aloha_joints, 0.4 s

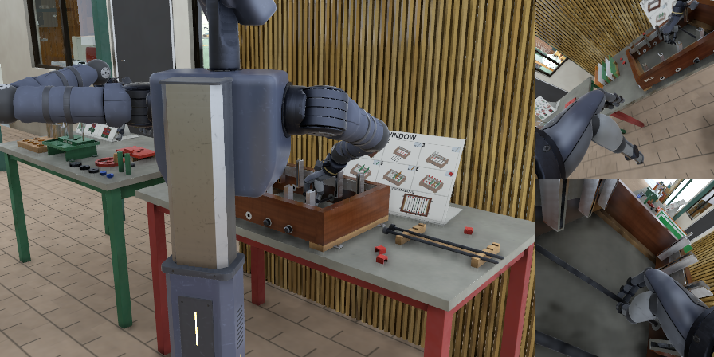R joints 70 17 -96 44 116 -40 -53, 662 -78 44, 0 0 -100, 44 90 0, 5, tips 16 37 124, 24 57 125, 7 57 125, -10 42 56, -22 42 51. L joints 88 116 -76 131 99 -61 -1, 340 419 333, 0 0 -100, -95 30 0, 96, tips 15 12 123, 21 -106 124, 4 -106 125, -13 -107 122, -28 -104 102. Torso joints 727. Base. Camera -1161 -470 683, 92 28 -28, 29 -96 -1
[1.530, 2.017, -1.327, 2.289, 1.732, -1.070, -0.019, 1.00, 0.015, 0.012, 0.123, 0.021, -0.106, 0.124, 0.004, -0.106, 0.125, -0.013, -0.107, 0.122, -0.028, -0.104, 0.102, 1.219, 0.296, -1.681, 0.774, 2.030, -0.706, -0.933, 0.05, 0.016, 0.037, 0.124, 0.024, 0.057, 0.125, 0.007, 0.057, 0.125, -0.010, 0.042, 0.056, -0.022, 0.042, 0.051, 0.727, 0.000, 0.000, 0.000]

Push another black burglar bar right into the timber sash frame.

[1.530, 2.016, -1.327, 2.288, 1.731, -1.070, -0.019, 1.00, 0.015, 0.012, 0.123, 0.021, -0.106, 0.124, 0.004, -0.106, 0.125, -0.013, -0.107, 0.122, -0.028, -0.104, 0.102, 1.221, 0.297, -1.681, 0.772, 2.028, -0.703, -0.933, 0.08, 0.016, 0.035, 0.124, 0.024, 0.059, 0.125, 0.007, 0.059, 0.125, -0.010, 0.043, 0.056, -0.021, 0.042, 0.051, 0.727, 0.000, 0.000, 0.000]
